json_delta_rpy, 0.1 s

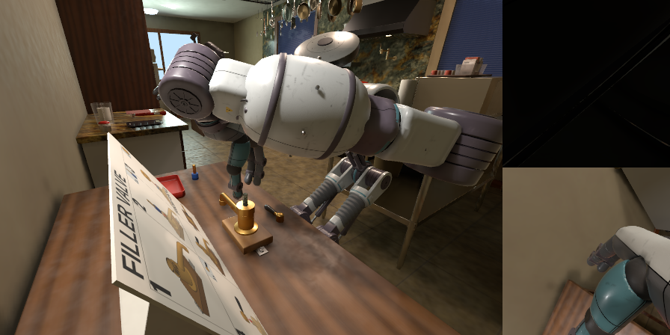R 752 -230 332, 62 69 -37, 54 -72 -44, 119, tips 21 -14 152, 30 130 154, 6 130 155. L 692 340 142, -1 -1 -100, 80 60 -1, 50, tips 21 -23 153, 34 -93 154, 9 -94 155. Camera 886 757 375, -41 -82 -39, -89 45 -1

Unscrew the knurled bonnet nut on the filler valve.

{"left": {"position": {"x": 0.2, "y": 0.1, "z": -11.9}, "rotation": {"roll": 0.1, "pitch": 0.0, "yaw": -6.4}}}
